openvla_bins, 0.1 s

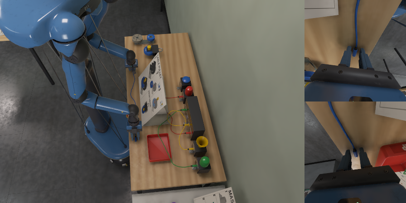R -109 236 1462, 3 82 57, 100 -7 4, 27. L -158 -258 1774, -2 27 96, -100 7 -4, 26. Base. Camera 1379, 0 -53 -85

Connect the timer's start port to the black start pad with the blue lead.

128 128 128 128 128 128 1 128 128 128 128 128 128 1 128 128 128
